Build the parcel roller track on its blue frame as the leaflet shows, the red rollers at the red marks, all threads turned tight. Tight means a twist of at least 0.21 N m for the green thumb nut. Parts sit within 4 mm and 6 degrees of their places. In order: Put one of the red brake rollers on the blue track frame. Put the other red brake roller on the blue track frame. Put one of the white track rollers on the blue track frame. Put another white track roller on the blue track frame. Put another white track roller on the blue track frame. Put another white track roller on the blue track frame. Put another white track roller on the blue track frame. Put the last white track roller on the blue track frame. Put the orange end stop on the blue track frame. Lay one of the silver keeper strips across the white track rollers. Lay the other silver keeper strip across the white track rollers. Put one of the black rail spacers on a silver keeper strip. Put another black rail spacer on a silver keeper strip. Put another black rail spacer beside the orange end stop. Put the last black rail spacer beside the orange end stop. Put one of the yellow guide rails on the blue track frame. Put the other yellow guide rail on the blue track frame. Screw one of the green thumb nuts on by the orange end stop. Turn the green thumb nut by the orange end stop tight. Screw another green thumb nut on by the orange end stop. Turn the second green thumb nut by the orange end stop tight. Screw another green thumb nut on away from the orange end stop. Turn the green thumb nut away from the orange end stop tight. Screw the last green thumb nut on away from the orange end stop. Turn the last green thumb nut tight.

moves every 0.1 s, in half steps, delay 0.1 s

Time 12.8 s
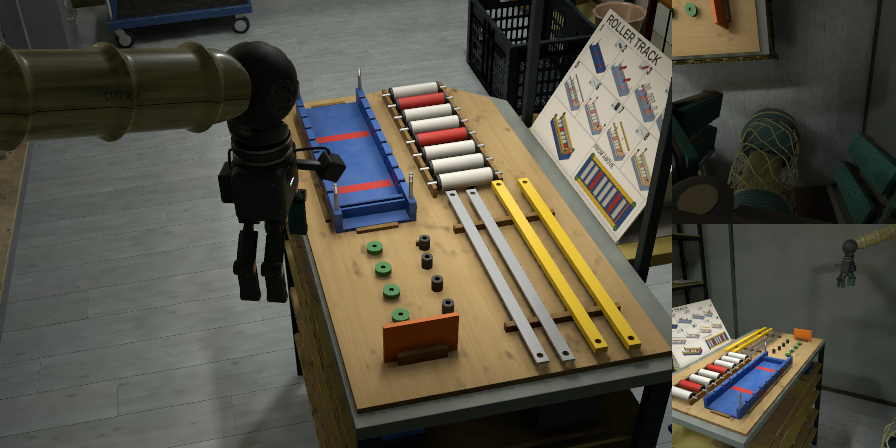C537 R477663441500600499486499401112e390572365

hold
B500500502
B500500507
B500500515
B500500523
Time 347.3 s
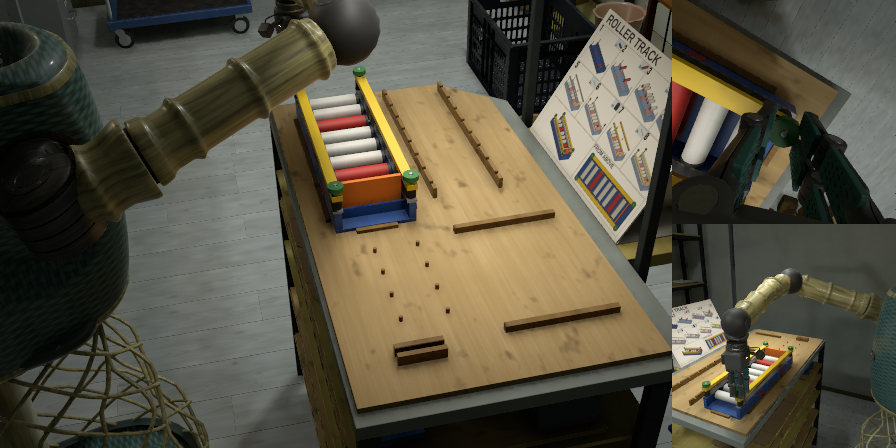C537 R466723682500600499467501594024e496645568

R502500499502604499500e487470501
R502500499499604498500e485468501
R502500499499604498500
R502500499499604498500e482462503
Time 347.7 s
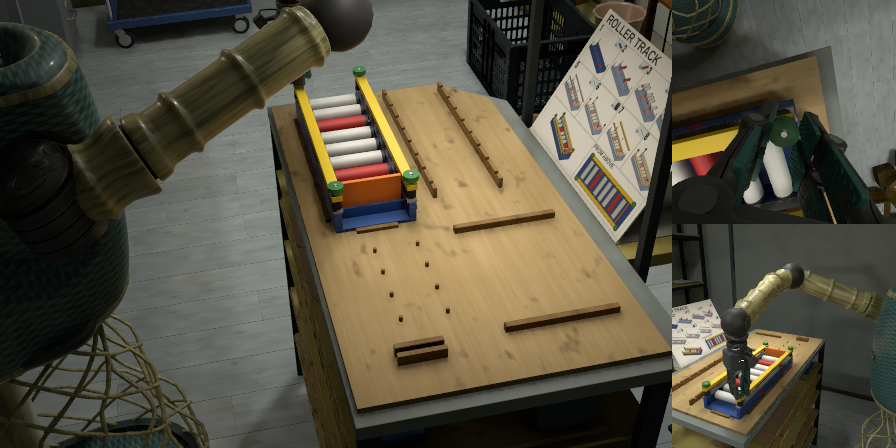C537 R466723682500600499541501591024e493639568

R502500499499602498500
R502500499499604498500e478464504
R502500499499604498500
R502500499499604498500e473460508
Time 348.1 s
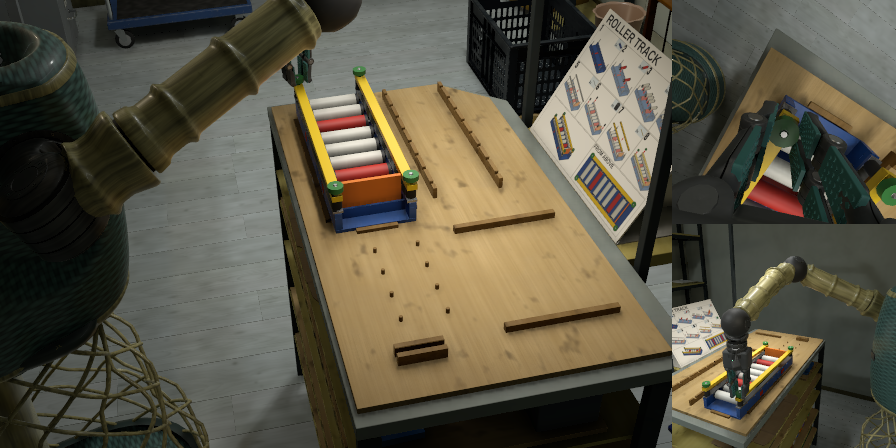C537 R466723682500600499596500527024e488629569

R500500500499604498500
R500500500499602498500e469460510
R500500500499602498500
R500500500499604498500e462458513
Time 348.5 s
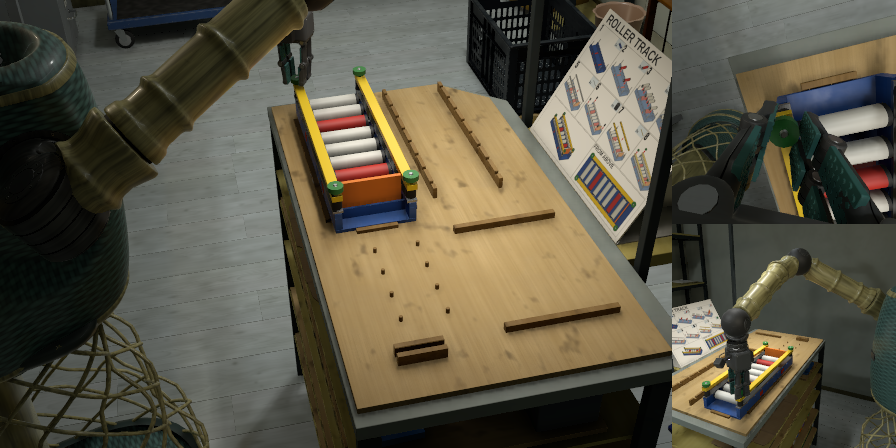C537 R466723682500600499588500452024e481621571

R500500500499602498500
R500500500499600498500e456460515
R500500500499582498500
R500500500499562498500
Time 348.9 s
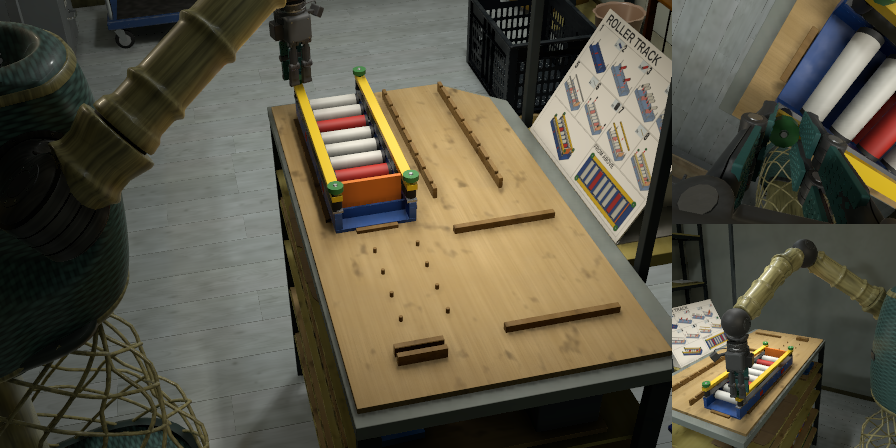C537 R466723682500600500532500405024e473613574

R500500500499548498500
R500500500499540498500e482486509
R500500500500538500500
R500500500500538500500
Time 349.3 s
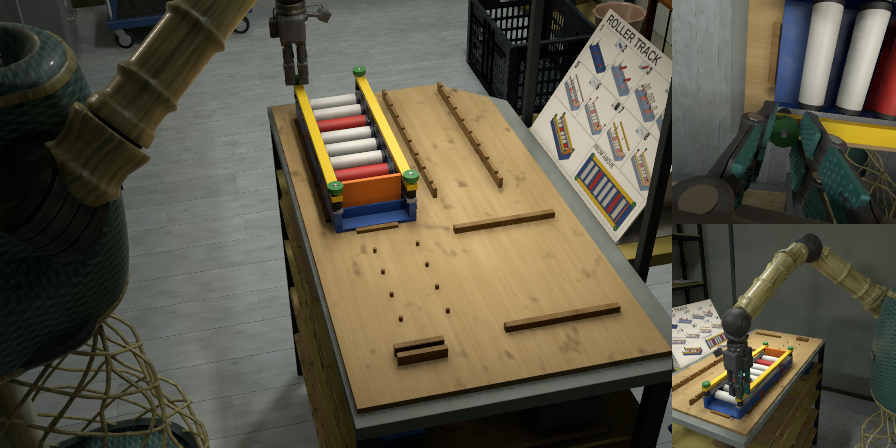C537 R466723682501600500497500400024e469609575

R500500500500538500500
R500500500500538500500
R500500500500536500500e479488508
R500500500499536498500
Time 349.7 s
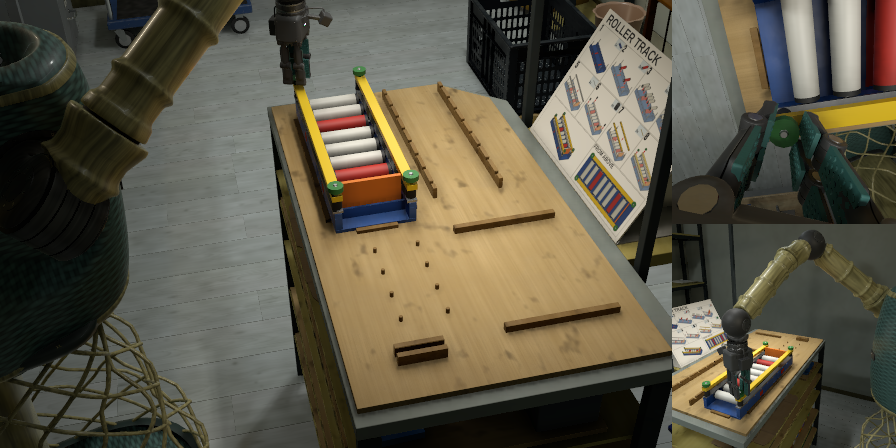C537 R466723682500600500473500404024e465606577

R500500500499528498500
R500500500500496500500
hold
hold
